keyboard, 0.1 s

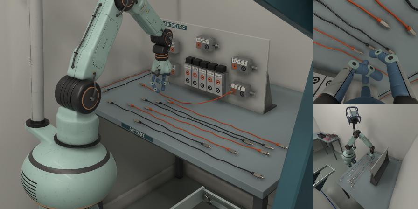R -3 707 1653, -2 100 2, -72 -3 70, 26, tips 0 29 102, 15 9 147, -15 9 146. Base. Camera 778, -2 43 90, 100 4 0

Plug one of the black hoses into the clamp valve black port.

> a2 f10 s3
